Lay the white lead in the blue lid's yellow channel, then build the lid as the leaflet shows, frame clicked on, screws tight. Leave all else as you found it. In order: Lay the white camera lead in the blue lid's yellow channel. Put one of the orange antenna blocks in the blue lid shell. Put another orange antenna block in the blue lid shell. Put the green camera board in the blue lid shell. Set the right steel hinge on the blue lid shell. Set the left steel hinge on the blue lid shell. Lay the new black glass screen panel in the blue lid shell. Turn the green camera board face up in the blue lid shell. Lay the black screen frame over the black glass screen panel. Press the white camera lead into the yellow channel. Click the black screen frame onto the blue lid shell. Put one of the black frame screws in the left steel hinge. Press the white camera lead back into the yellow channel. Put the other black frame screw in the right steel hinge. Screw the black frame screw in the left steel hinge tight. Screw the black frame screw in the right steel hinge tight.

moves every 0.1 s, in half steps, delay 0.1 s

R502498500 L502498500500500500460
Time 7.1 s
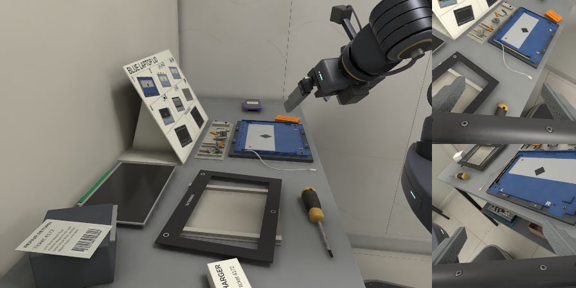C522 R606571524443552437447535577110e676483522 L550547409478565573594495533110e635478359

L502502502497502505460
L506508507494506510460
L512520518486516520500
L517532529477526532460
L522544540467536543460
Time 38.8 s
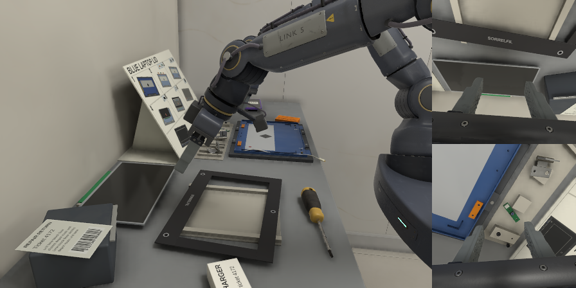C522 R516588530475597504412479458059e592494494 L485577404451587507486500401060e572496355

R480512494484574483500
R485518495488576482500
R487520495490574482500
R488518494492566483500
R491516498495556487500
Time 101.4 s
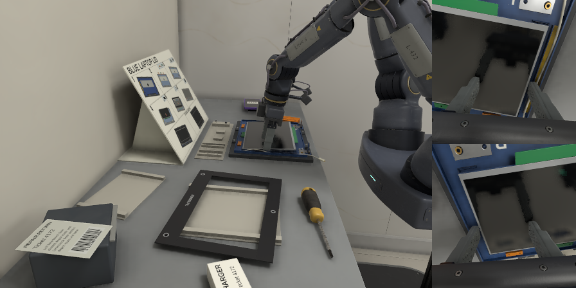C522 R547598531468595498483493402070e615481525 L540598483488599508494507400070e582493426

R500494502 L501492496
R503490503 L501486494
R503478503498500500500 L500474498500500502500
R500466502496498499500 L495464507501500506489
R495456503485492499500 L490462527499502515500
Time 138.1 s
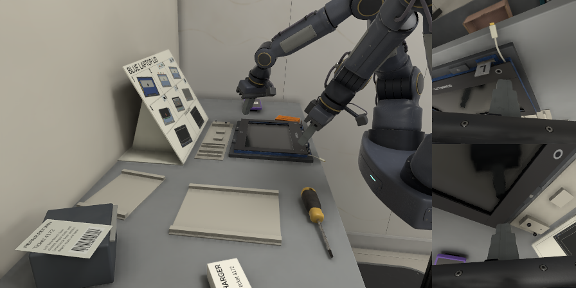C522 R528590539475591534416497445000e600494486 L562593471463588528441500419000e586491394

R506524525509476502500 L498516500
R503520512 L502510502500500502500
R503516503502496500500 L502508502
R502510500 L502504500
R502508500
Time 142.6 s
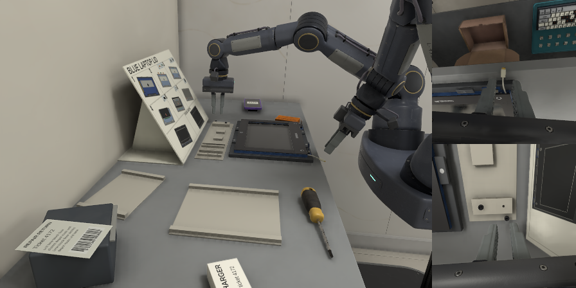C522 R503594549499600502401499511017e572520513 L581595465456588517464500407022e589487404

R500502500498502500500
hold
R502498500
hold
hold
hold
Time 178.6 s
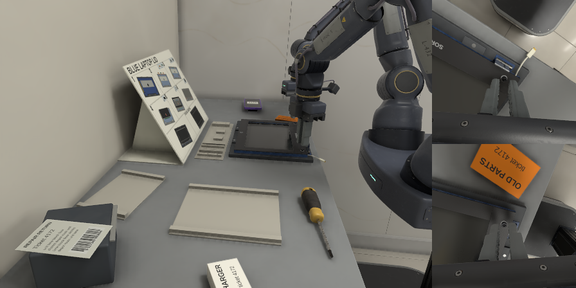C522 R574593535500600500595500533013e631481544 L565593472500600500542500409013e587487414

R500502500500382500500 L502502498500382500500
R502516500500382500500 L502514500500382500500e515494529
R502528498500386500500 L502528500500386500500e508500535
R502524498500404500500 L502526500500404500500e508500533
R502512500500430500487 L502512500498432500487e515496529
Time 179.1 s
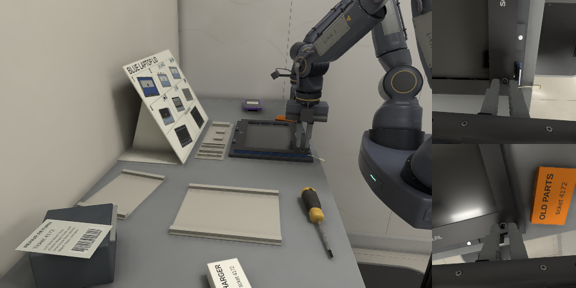C522 R574596535500600500520500598013e629483547 L565596472501600500600499490013e592485421

R503502497500462502500 L503502497500462500500e517494521
L504498499500486502500
R502498498500498500500
hold
hold
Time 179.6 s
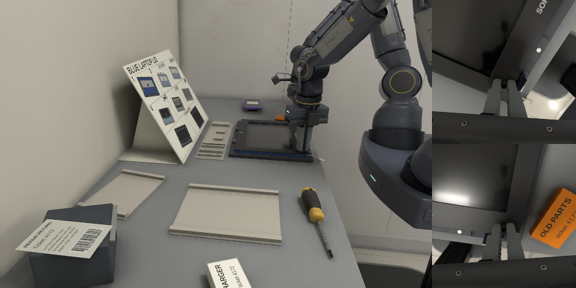C522 R574598535500600500488500599007e628484548 L565598472500600500597500523008e596484426

R502498500500504502500 L502500498500504500500
R502498500500524502500 L502500498500524500500e498500500
R502498500500548500500 L502500498500548500500
R502498500500580500500 L502500498500580500500
R502498500500604500500 L502500498500604500500
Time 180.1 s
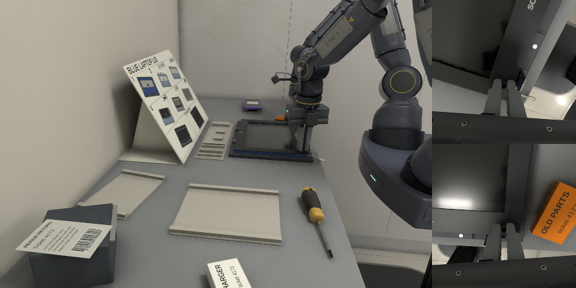C522 R574598535500600500504500600007e628484548 L565598472500600500600500507007e595484426

R502498500500616500500 L502500498500616500500
R502498502500618500500 L502500498500618500500
R502498502500616500500 L502500498500616500500
R502498502500618500500 L502500498500616500500
R502498502500616500500 L502500498500614500500e471520474
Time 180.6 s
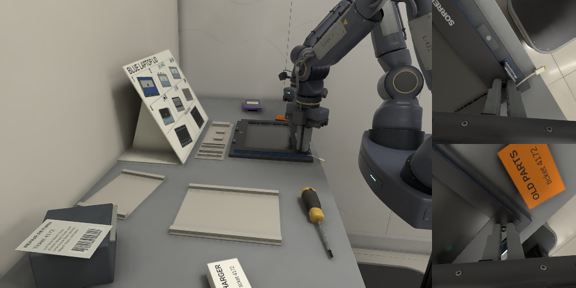C522 R574598534499600500585501552007e627482545 L565598472500600500560500420008e589486419

R502498502500618498500 L502500498498616500500
R502498502500616498500 L502500498498616500500
R502498502502618498500 L502500498500618500500
R502498502502616500500 L502500498500618500500
R502498502502616500500 L502500500500618500500e469524474
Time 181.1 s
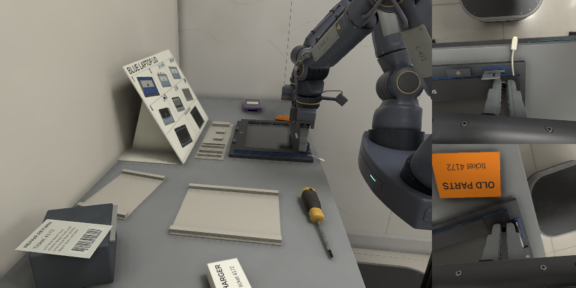C522 R574598534499600499589500454007e627481541 L565598472500600500463500407008e583491413

R502498502500618500500 L502500500500618500500
R504498501500618498500 L502500500500618500500
R504498501500618500500 L502498500500618500500
R504498501500616500500 L502498500500616500500
R504498501500616498500 L502498500500614500500e473530480
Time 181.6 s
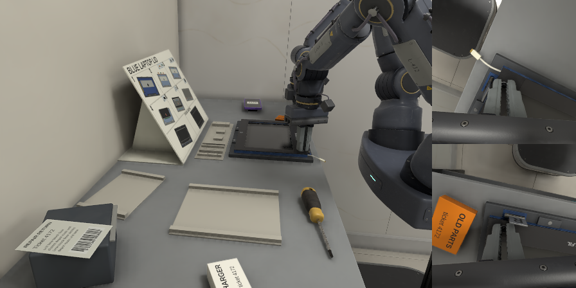C522 R574598535499600500505500400007e626480537 L565598472500600500401500487008e576497407

R504498501500620498500 L502498500500618500500
R504498499500618500500e491494471 L502498500500616500500
R504498499500618500500 L502498500500618500500
R504498499500618500500 L502498500500620500500
R504498499500616500500 L502498500500618500500e475536481
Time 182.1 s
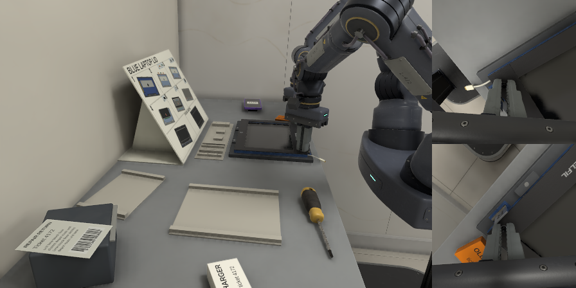C522 R574598535499600500417500445007e624479531 L565598472500600500437500578008e570504403

R502498500500616500500 L502498500500618500500
R502496500500614500500 L502498500502614500500
R502496500500594500500 L502498500502594500500
R502496500500570500510 L502498498500570500510
R502496500500538500505 L502498498500538500505
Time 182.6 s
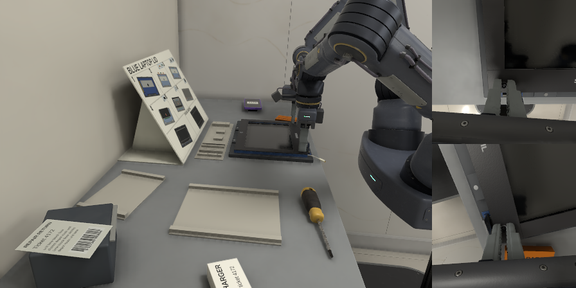C522 R574598535500600500408500538007e622478524 L565598472500600500530500595008e564512399

R500496500 L500498498
hold
hold
L502500500
R502500500
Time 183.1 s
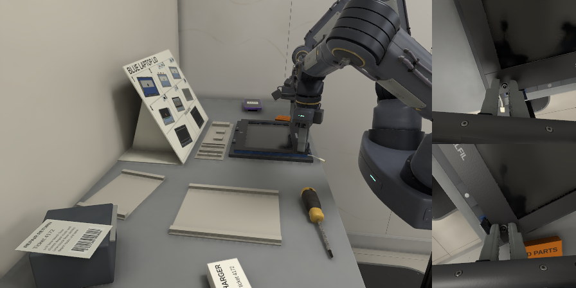C522 R574598535500600500415500553012e622478522 L565598472500600500546500589013e564513398

hold
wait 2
R500492500500478500500 L502492500500476500500
R500484500500450500500 L502484500500450500500e511484502
R500476500500418500500 L502476500500418500500e519472502
R502474500500398500500 L502474500500398500500e524464505
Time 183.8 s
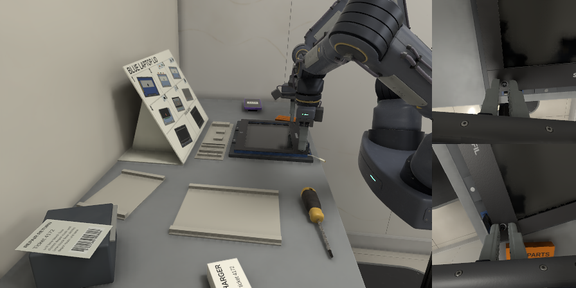C522 R574596535500600500405500532012e623478524 L565596472500600500524500597013e565511399

R502482500500386500500 L502482500500386500500e527462510
R502492500500384500500 L502492500500384500500e524466515
R502500500500384498500 L500498500500384500500e522470515
R502498498500386500500 L500498500500384500500
R502500498500384500500 L502500500500382500500
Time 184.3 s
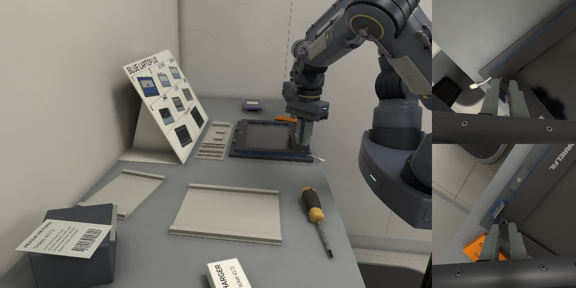C522 R574593535500600500422500437012e628478532 L565593472500600500431500572013e571502401

R502498500500382500500 L502498500500382500500
R502500500500382500500 L502498500500380500500
R502498500500384500500 L502498500500384500500e522478517
R502498500500382500500 L502500498500382500500
R502498500500382500500 L502500498500382500500
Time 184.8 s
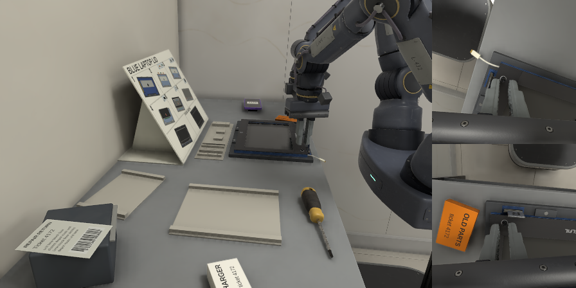C522 R574593535500600500515500401012e629479536 L565593472500600500403500476013e578495406

R502498498500384500500 L502498500500382500500
R502500498500384500500 L502498500500384500500
R500500500500384500500 L502498500500384500500e521484518
R502498500500384500500 L502498498500384500500
R502498498500384502500 L502498498500384500500
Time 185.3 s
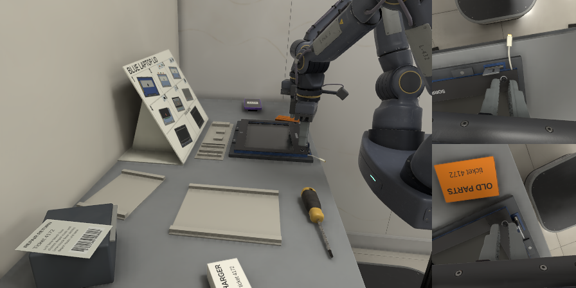C522 R574593535501600500593499462012e629480540 L565593472500600500472500404013e584489411

R502498498500382502500 L502498500500382500500
R502498500500382500500 L502500500500382500500
R502498500500382500500 L500500500500382500500
R502498500500382500500 L502498498500382500500e521488520
R502502498500384500500 L502500500500384502500
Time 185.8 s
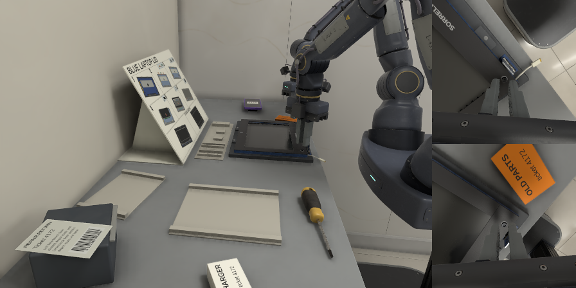C522 R574593535500600500580500560012e630481543 L565593472500600500568500427013e591485417

R502516498500382500500 L502516498500382500500
R502528500500388500500 L502528500500388500500
R502524500500408500500 L502524500500408500500
R502512498500434500488 L504512499500434502487
R503502497500460500500e500508516 L503504497500460500500
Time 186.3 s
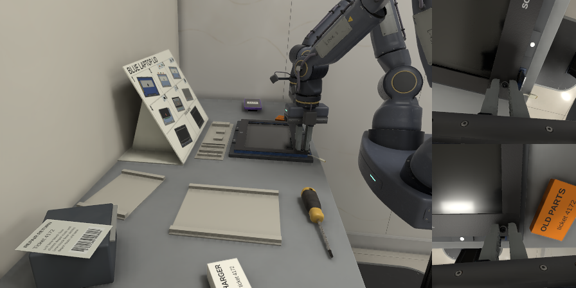C522 R574598535500600500500500600012e628483546 L565598472500600500599500511013e595484425

L503500497500484500500
R502498500
hold
hold
L502498500500502500500
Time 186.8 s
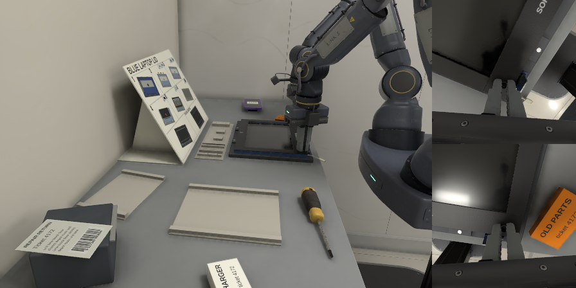C522 R574598535501600500488500599007e628484549 L565598472500600500597500523007e596483427

R500498500500518502500 L502498500500518500500
R500498500500542502500 L502498500500542500500
R500498500500574500500 L502498500500574500500e478508476
R500498500500600500500 L502498500500600500500
R500498500502614500500 L502498500500612500500
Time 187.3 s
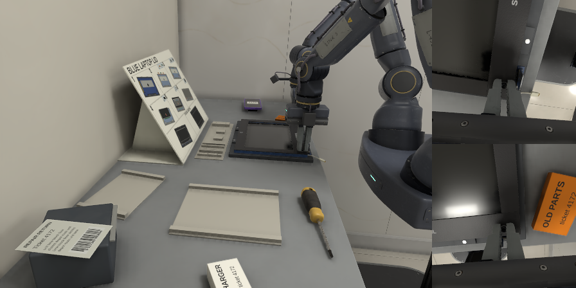C522 R574598535500600499525501597007e628484548 L565598472500600500599500485007e594484425

R500498500502618500500 L502498500500616500500
R500498500502618500500 L502498500500618500500
R500498500500616502500 L502498500500616500500
R500498500500618502500 L502498500500618500500e469518470
R502498500502618500500 L502498500500616498500
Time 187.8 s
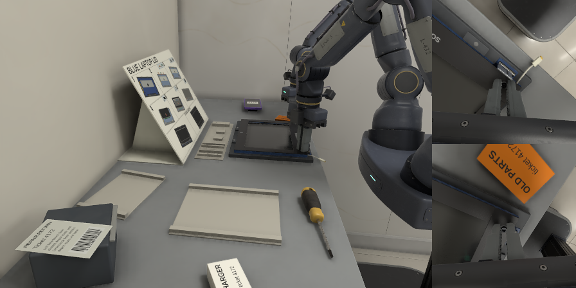C522 R574598535500600499596500529007e627482544 L565598472500600500537500407007e588487418

R502498500502618500500 L502498500500616498500
R502498500500618500500 L502498500500616500500
R502498500500618500500 L502498500500618500500
R502498500500618500500 L502498500500618500500
R502498500500616500500 L502498500500616500500e471526474
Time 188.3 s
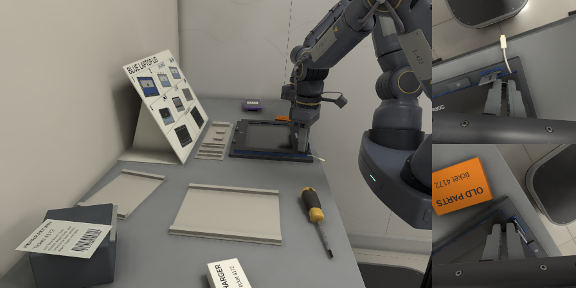C522 R574598535500600500573500432007e626481541 L565598472500600500439500421007e581492412

R502498500500616500500 L502498500500618500500
R502498500500618500500 L502498500502618500500
R502498500500618500500 L502498500500616500500
R502498500500616500500 L502498500500616500500
R502498500500614500500 L502498500500616500500e473532480
